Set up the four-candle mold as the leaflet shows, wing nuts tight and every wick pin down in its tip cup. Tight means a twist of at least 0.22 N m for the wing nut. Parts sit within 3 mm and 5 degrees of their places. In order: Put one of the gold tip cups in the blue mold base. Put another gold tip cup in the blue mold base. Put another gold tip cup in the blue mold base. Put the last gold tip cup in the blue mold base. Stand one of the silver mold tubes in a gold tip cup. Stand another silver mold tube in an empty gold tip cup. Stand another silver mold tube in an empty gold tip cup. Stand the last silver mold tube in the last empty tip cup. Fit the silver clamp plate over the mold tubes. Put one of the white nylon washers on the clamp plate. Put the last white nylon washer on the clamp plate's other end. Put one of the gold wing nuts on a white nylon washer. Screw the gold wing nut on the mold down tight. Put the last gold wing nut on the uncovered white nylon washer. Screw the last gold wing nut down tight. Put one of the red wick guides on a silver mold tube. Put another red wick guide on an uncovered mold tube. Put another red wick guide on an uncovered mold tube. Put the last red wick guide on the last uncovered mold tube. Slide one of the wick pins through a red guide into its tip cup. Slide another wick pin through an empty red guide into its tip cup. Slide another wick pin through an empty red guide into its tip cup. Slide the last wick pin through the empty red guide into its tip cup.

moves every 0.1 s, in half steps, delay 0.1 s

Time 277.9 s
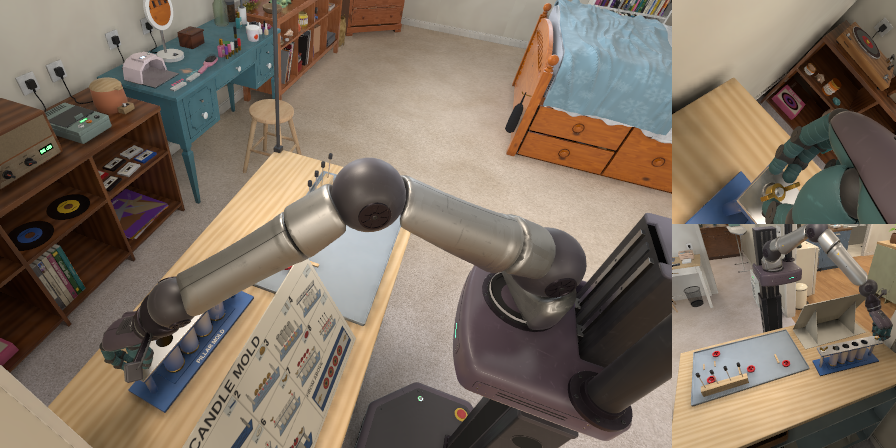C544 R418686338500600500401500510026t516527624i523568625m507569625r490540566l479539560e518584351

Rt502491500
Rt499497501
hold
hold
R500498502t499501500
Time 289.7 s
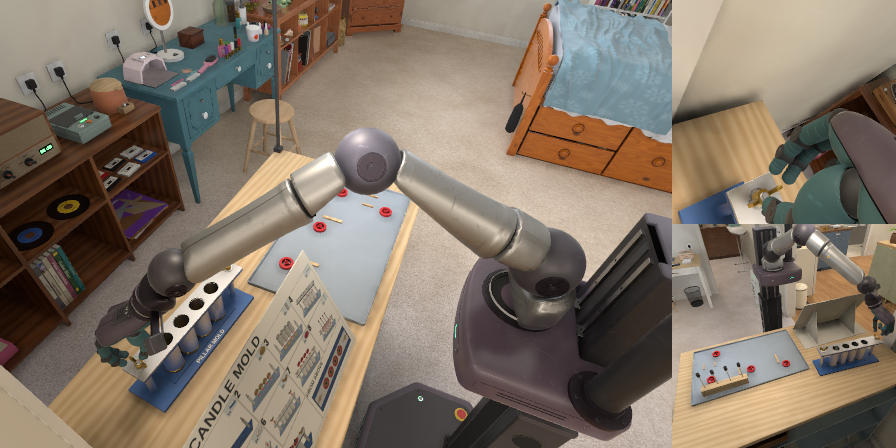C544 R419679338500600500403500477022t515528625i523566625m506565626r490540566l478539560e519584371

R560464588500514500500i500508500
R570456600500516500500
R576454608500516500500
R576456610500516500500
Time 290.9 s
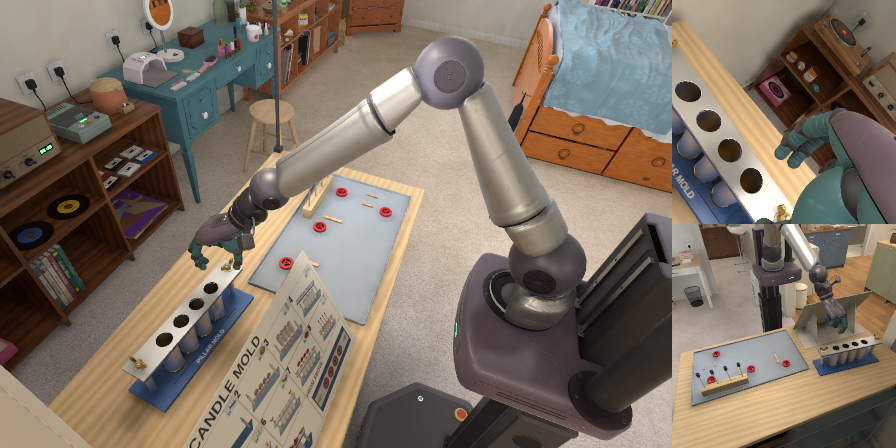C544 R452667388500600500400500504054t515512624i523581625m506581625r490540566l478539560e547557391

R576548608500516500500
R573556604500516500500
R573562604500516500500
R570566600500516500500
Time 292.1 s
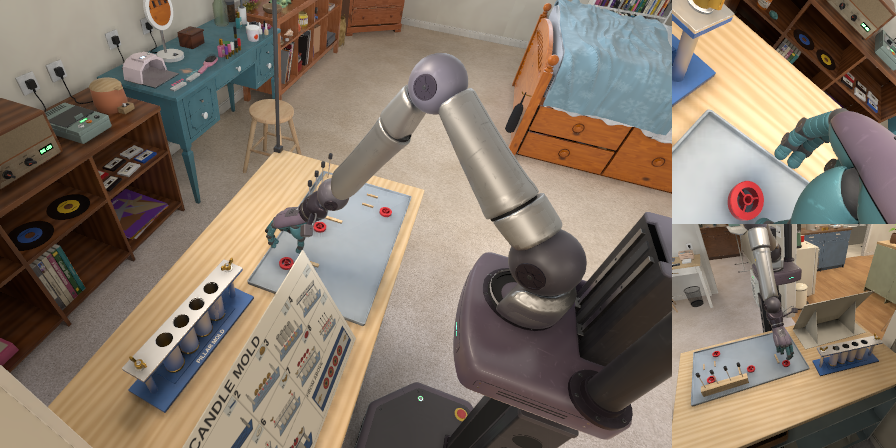C544 R481702431500600500405500530054t515512625i523581625m506581625r490540566l478539560e548572411

hold
R504500499500500500500
hold
hold
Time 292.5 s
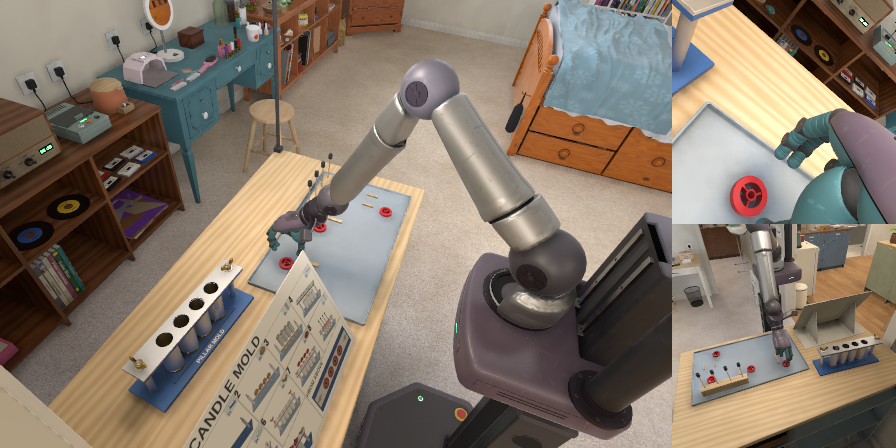C544 R482704432500600500405500532054t515512625i523581625m506581625r490540566l478539560e546574411

R500516500
R498536502
R496554503e468544503
R496560501e466548501
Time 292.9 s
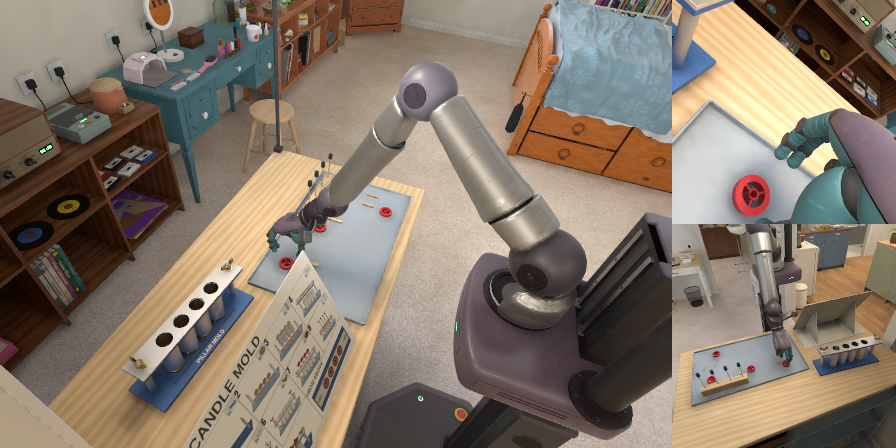C544 R482706432500600500405500532054t515512625i523581625m506581625r490540566l478539560e545576411

R500556498e468546501
R502546500e476540502
R502528500e484526501
R502514500
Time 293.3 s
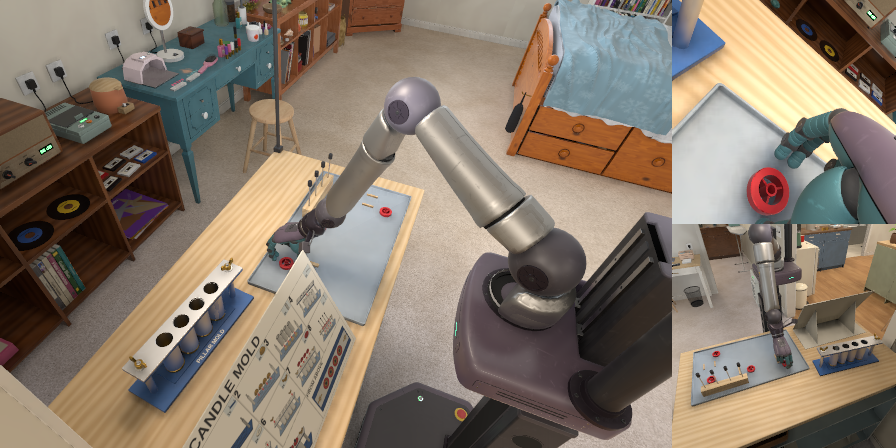C544 R481716432500600500405500532054t515512625i523581625m506581625r490540566l478539560e540583412

hold
hold
hold
hold
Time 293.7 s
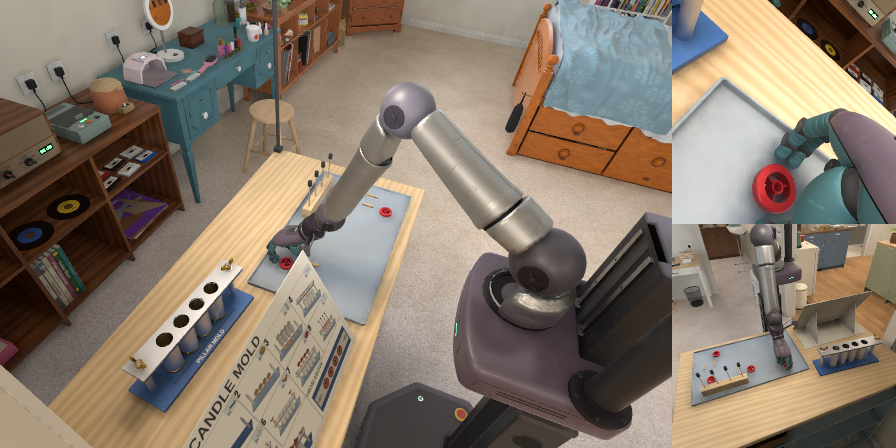C544 R481718432500600500405500532054t515512625i523581625m506581625r490540566l478539560e539585412

hold
hold
R500498498
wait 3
Rt500506500i500495500m500495500
hold
Ri500495500m500495500
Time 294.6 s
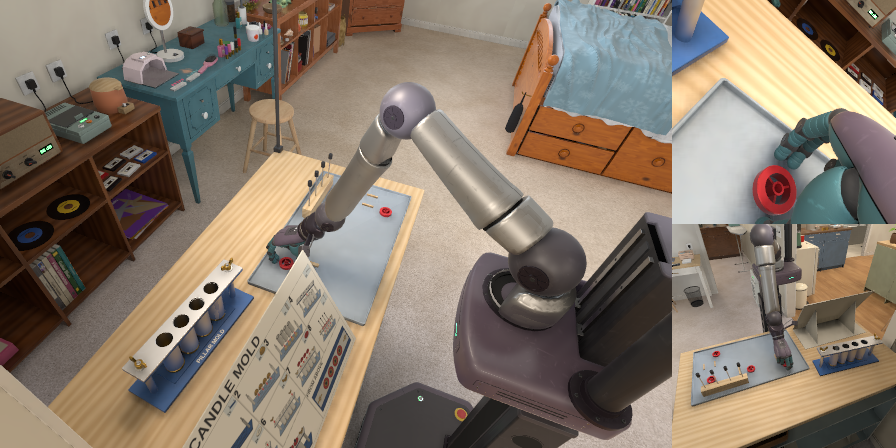C544 R481718432500600500405500532049t515515625i524579625m506579626r490540566l478539560e539585412

Rt500504500i500495500m500495500
Rt500504500i500495500m500495500
Rt500504500i500495500m500495500
Rt500504500i500495500m500495500
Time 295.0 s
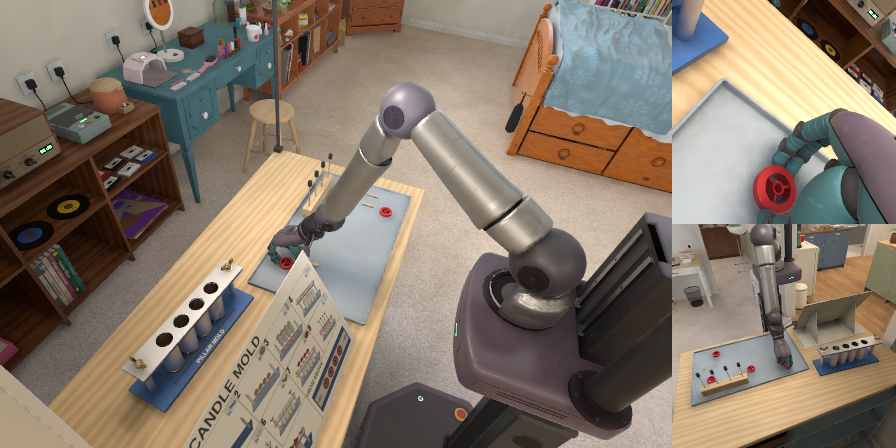C544 R481718432500600500405500532038t515520625i524573626m506573626r490540566l478539560e539585412

Rt500502500i500499500m500499500
Rt500507499i500498500m500498499r500500498l501500498
Rt501510498i500497499m500497498r500500497
Rl501500497
Rt501510498i499494499m500494499r500500497l501500497
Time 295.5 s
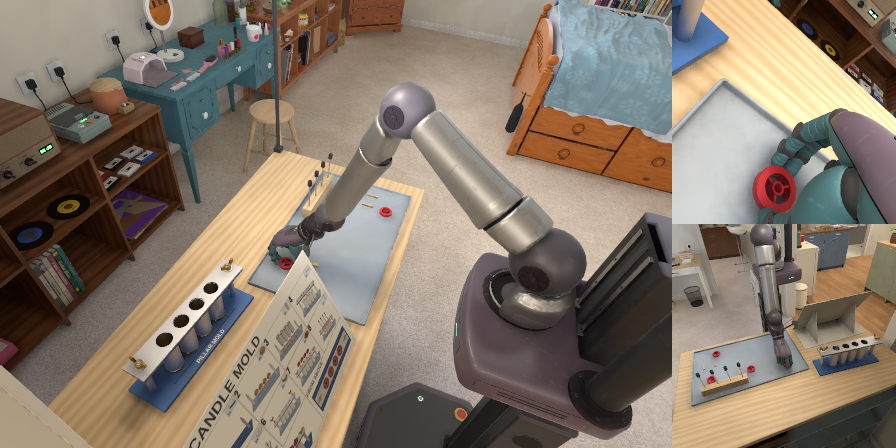C544 R481718432500600500405500532035t515521624i524572626m506572625r490540564l479539558e539585412

Rr500500497
Rr500500497l500500498
Rr500500497l500500498
hold
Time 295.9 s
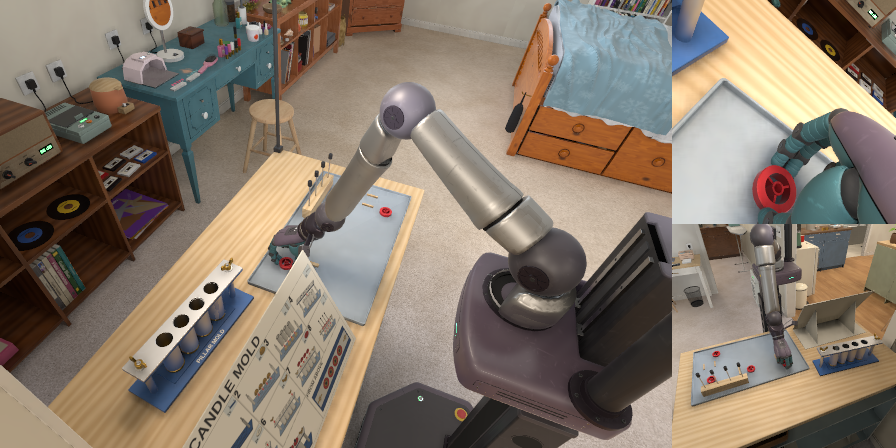C544 R481718432500600500405500532035t515521624i524571626m506571626r490540561l479539555e539585412

Rr500501497l500501498
R502482500
R502450500500498500500
R499414496500494500500r500501498l500501498
R496384490500490500500
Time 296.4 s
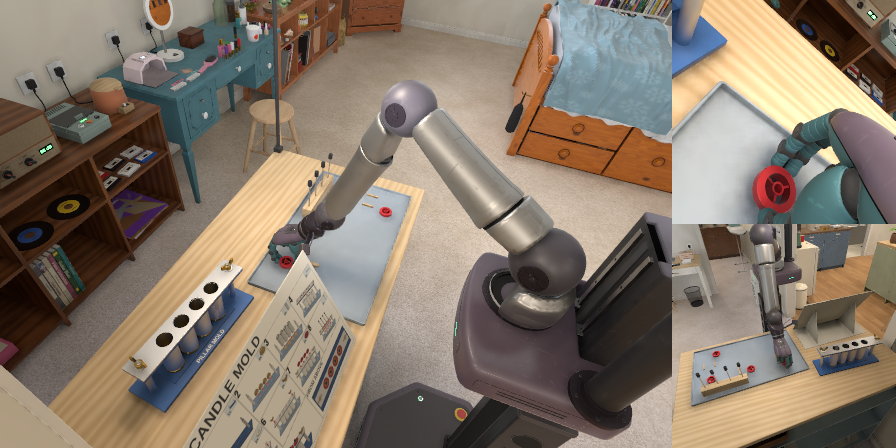C544 R481713432500600500405500531035t515521624i524571626m506571626r490541558l479540553e542580412

R486372474500488500500
R470374454500486500500r499501499l500501499
R455386432500484500500
R442398416500482500500
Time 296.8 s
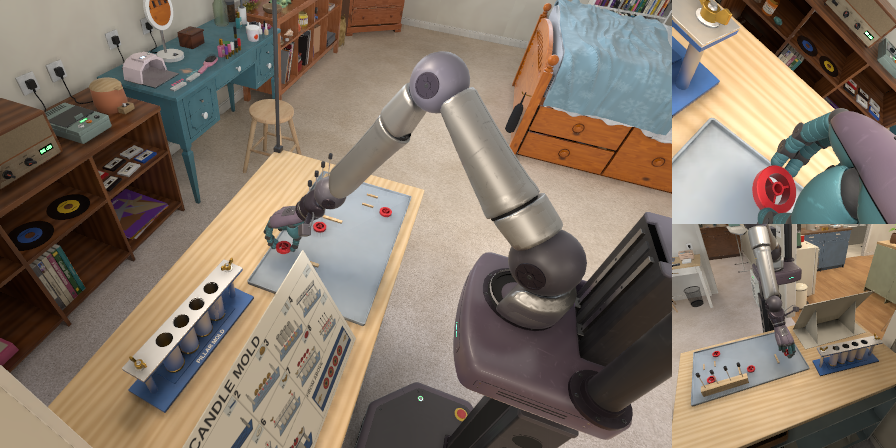C544 R478696429500600500403500526035t515521624i524571626m506571626r490542556l478541551e551569411

R434410405500482500500
R432416399500482500500
R429426396500482500500
R428434390498482500500
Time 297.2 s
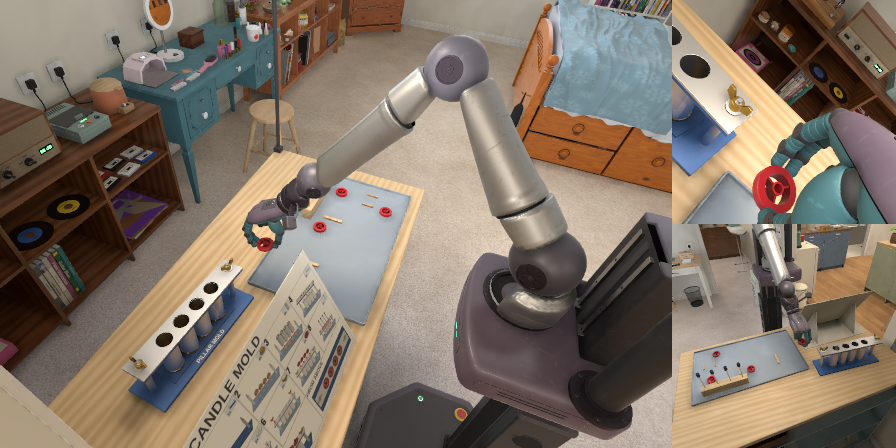C544 R468680414500600501401500516035t515521624i524571626m506571626r490542556l478542551e553561404

R425450386498480500500
R421462383498480500500
R419480383500480500500
R419496381500480500500e438532463
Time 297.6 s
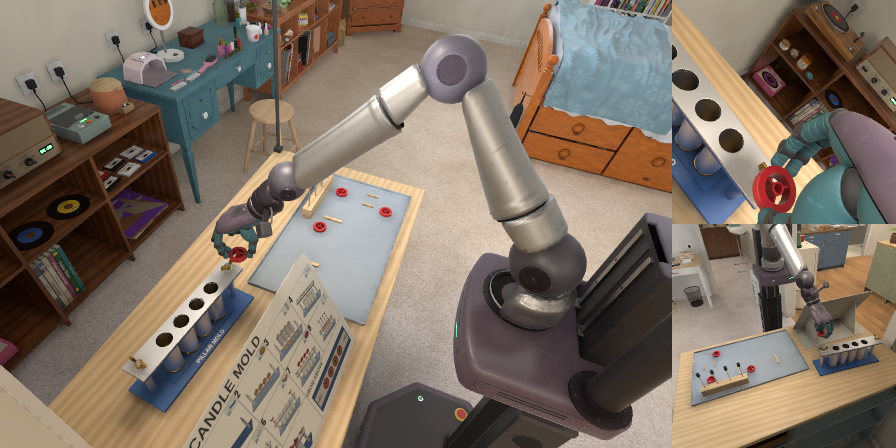C544 R455671396500600500400500505035t515521624i524571626m506571626r490542556l478542551e549560398

R420514381500480500500e431544462
R421528383500480500500e427556461
R423540385500480502500e424564457
R423546387500480502500
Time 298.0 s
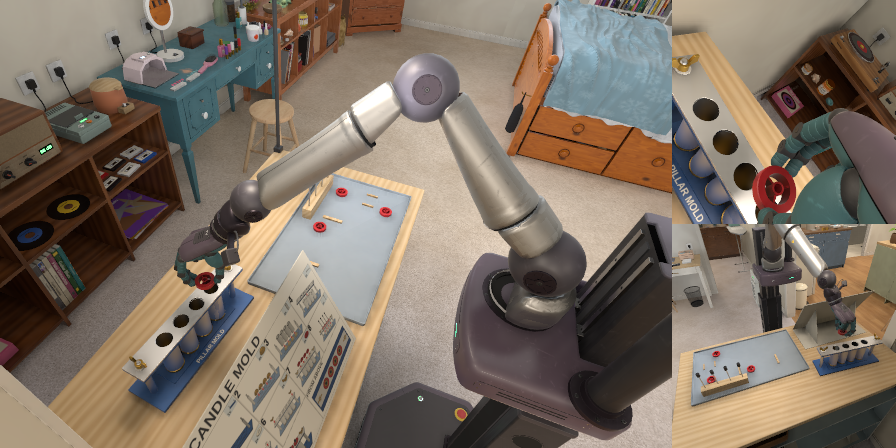C544 R441672376501600500400501493035t515521624i524571626m506571626r490542556l478542551e538566392

R431546394500482502500
R439542406500484502500
R457532432
R476518461498494502500
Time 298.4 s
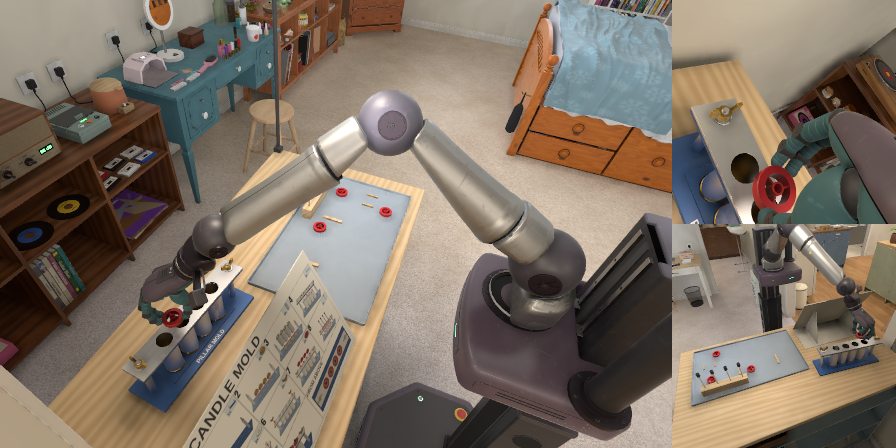C544 R429680358500600500402500482035t515521624i524571626m506571626r490542556l478542551e526578384

hold
hold
R502498502500500500500
hold
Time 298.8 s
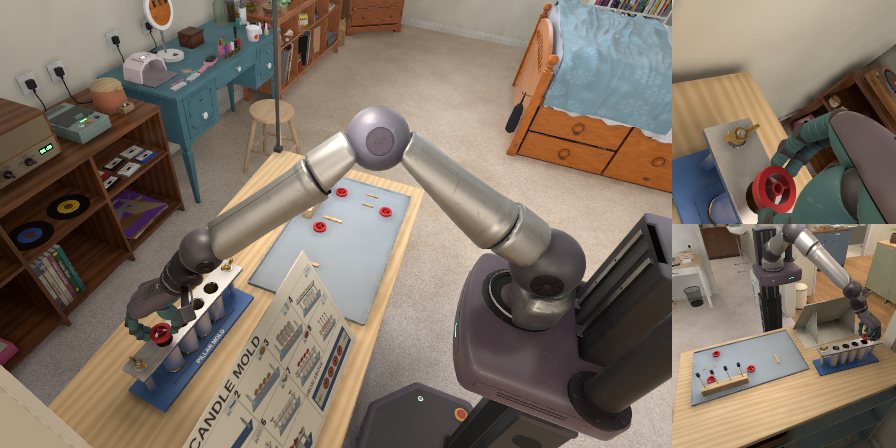C544 R425682353500600500402500480035t515521624i524571626m506571626r490542556l478542551e523582382

hold
R502512502
R501522504
R503528504
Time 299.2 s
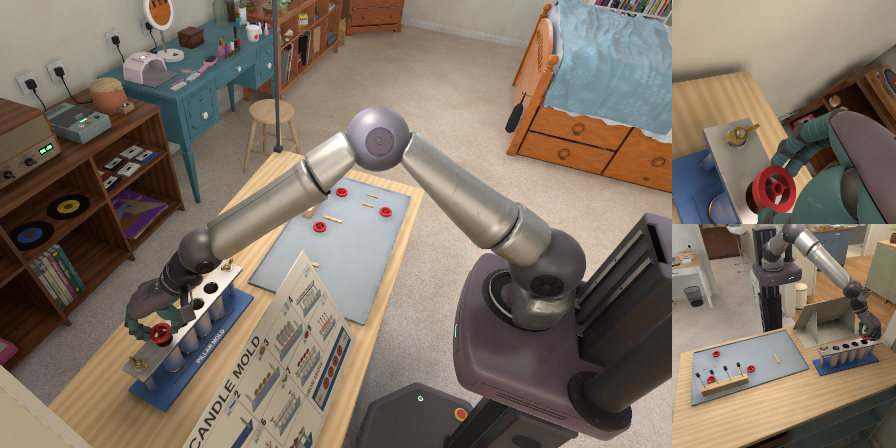C544 R425683353500600500402500480035t515521624i524571626m506571626r490542556l478542551e523582382

R502526502
R504522499
R502516500
R502508502
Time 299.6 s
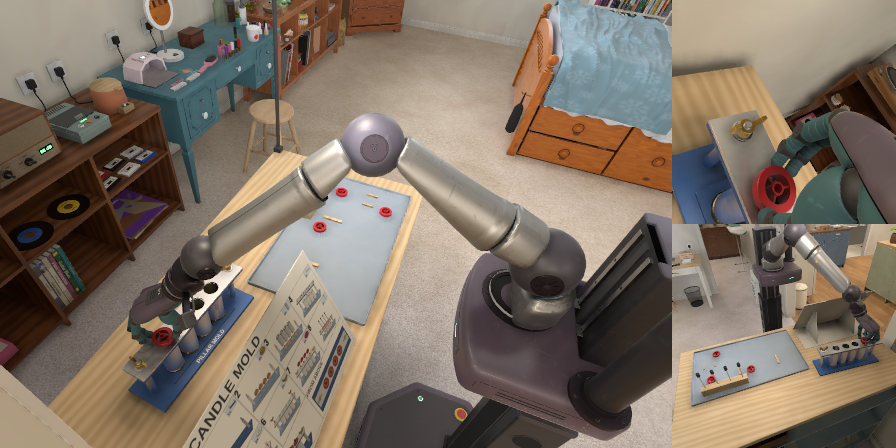C544 R425688353500600500402500480035t515521624i524571626m506571626r490542556l478542551e522585382

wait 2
R503504504
hold
R503502506
R503502506
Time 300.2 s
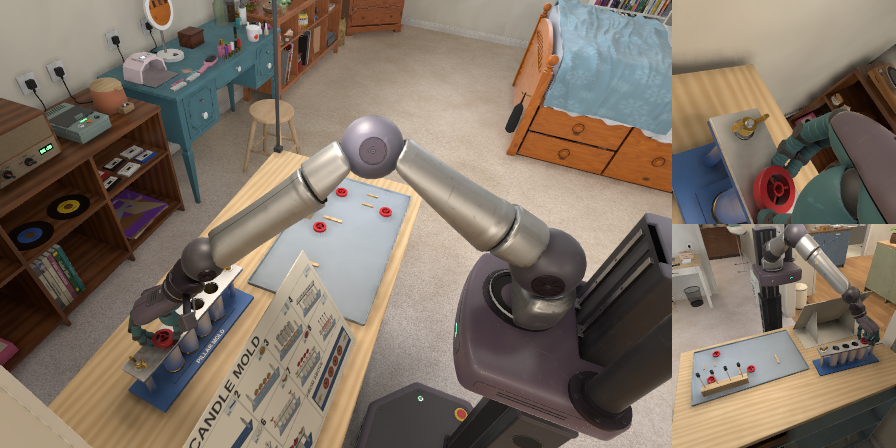C544 R425688353500600500402500480035t515520624i524571626m506570626r490542556l478542551e521586382

hold
hold
hold
R505502505
hold
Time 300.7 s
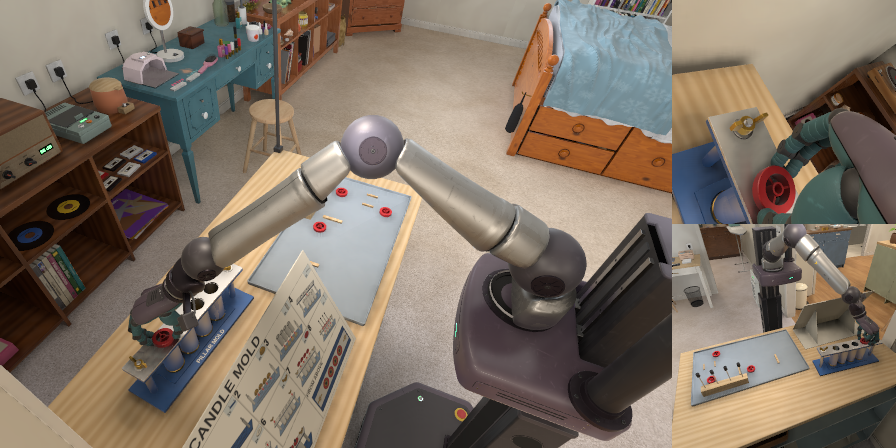C544 R425689354500600500402500480035t515520624i524571626m506570626r490542556l478542551e521586382

R503502506
R503504506
hold
hold
R505504505
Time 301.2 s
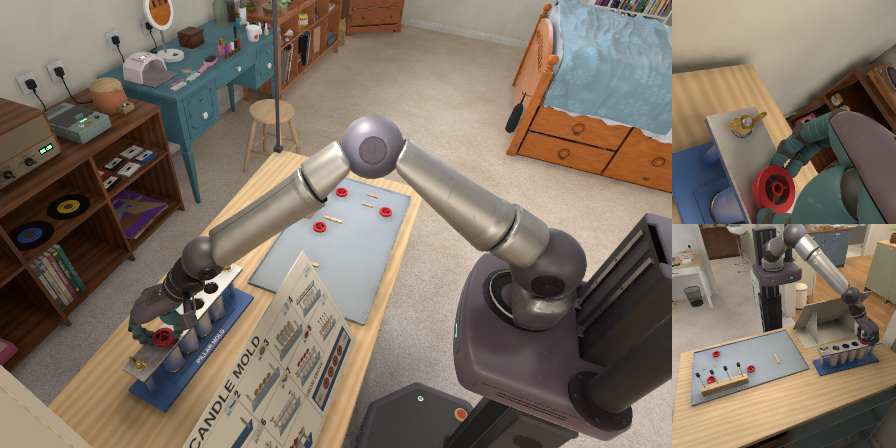C544 R425689354500600500402500480035t516520624i524571626m507570626r490542556l478542551e521586382

R505504507
hold
hold
R503504508
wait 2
Rt499507499i499496499m500497499r500501500
Rt499502500i500499500m500499500r500501500
Rt500499500i500501500m500501500r500499500
R505504505t500497500i500503500m500504500r500499500
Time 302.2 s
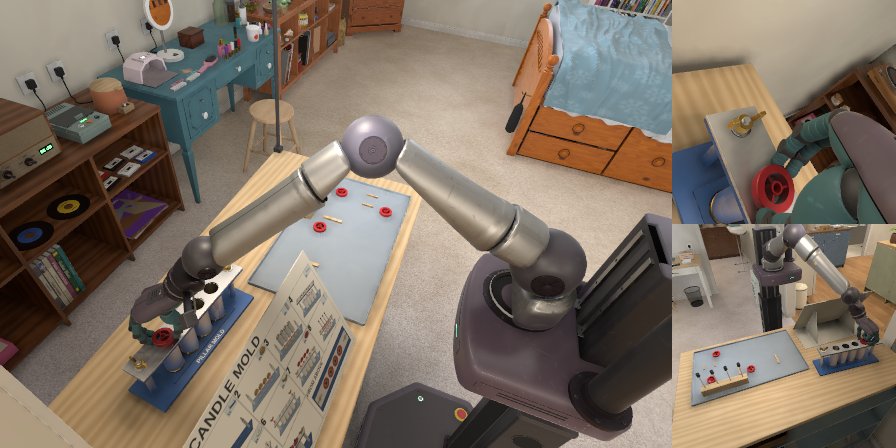C544 R425689354500600500402500480035t517520624i524571626m507570625r490543556l478542551e522586383

Rt500495500i500505500m500506500
Rt498494500i499508500m500509500r500499504l500498504
Rt498494500m500508500l500499503
Rt497495500i499506500m500505500r500499507l501498506
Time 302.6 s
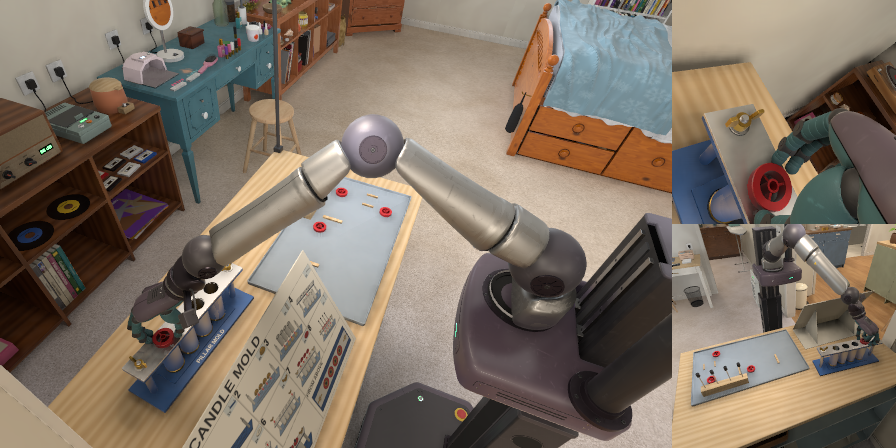C544 R425689355500600500402500480046t517516624i524576625m507577625r490541558l478541553e522586383

Rt497496500i500504500m499500500
Rm500498500r500500504l500500503
Rt499500500m500499500r500500504l500499503
Rt500506500i500498500m500499500r500500502
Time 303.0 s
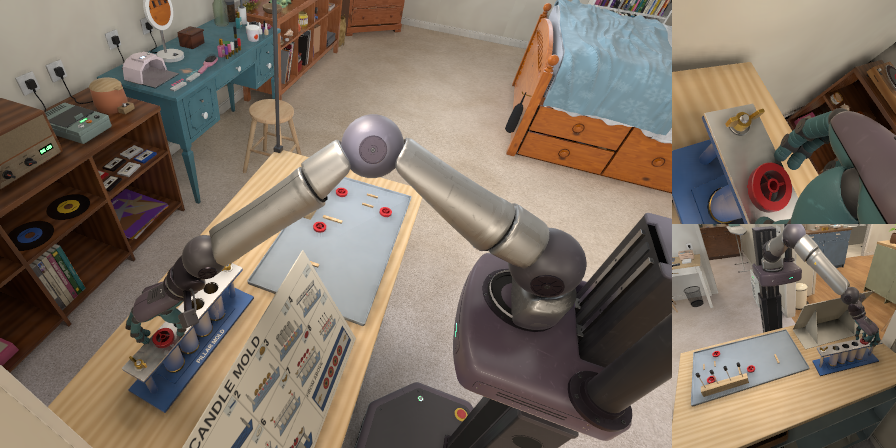C544 R425689355500600500402500480051t515513624i523579625m506579625r490540563l478540557e522586383

Rt501511499i500495500m500497499r500500498l501500499
hold
Rt500509499i500495499m500497499r500500497
R504488501t500503500i500497500r500500499l501500499
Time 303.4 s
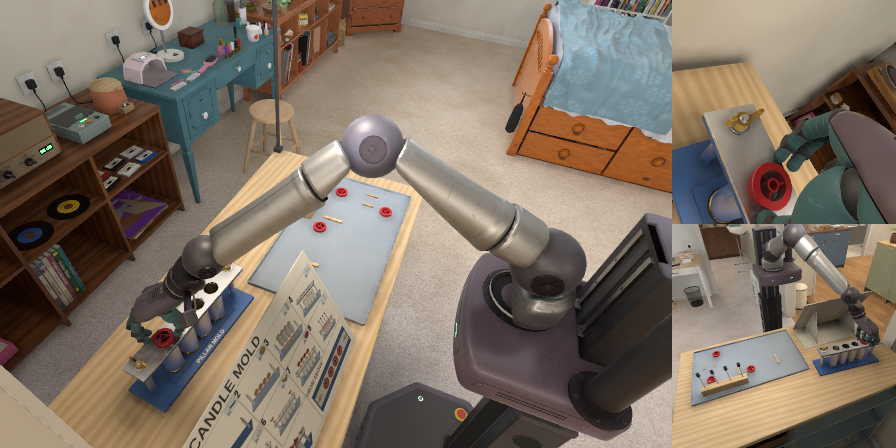C544 R425689355500600500402500480041t516521624i523577625m506577625r490540563l479539557e522586383

R507458503t500498500i500501500m500502500r500500501l501500501
R518436524500504500500t500492501i500505501m500505501r500500502l500500502
R541430556500510500500t499490501i500506500m500505501
R562442587500514500500r500500502l500500502
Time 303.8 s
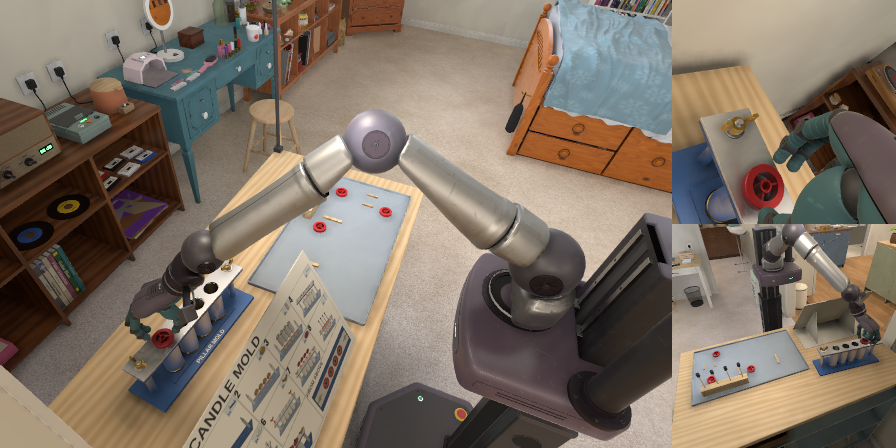C544 R425684356500600500402500480043t515520624i523577625m506578625r490540564l479539558e523583384

R573456606500514500500r500500502
R579466613500514500500m500501500
R581472615500514500500e568454562
R581474615500514500500
